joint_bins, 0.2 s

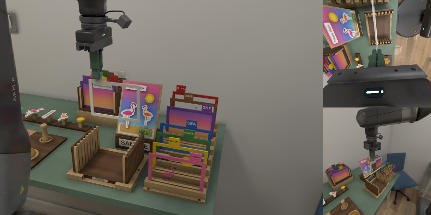R joints -14 21 74 0 85 107, 527 47 292, 0 -1 -100, -100 5 0, 2. Torso joints 398. Camera -144 -274 518, 90 18 -40, 22 -97 4

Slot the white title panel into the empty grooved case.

118 112 155 128 116 138 1 128
